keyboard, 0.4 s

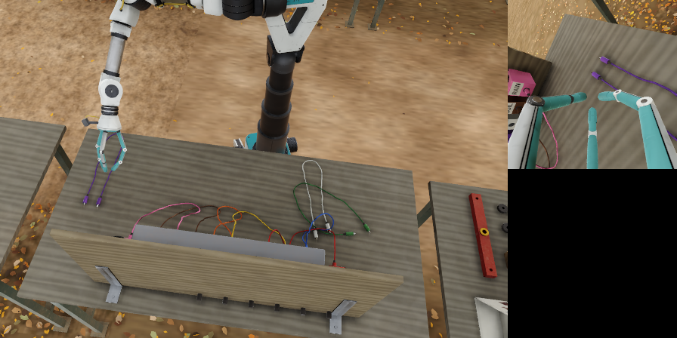R -480 1323 808, -8 71 -70, 9 70 71, 24, tips 0 -18 199, 16 9 200, -16 9 200. Base. Camera 1426, 5 85 53, 100 -5 0

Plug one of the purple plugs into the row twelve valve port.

> a7 f14 s6 x1
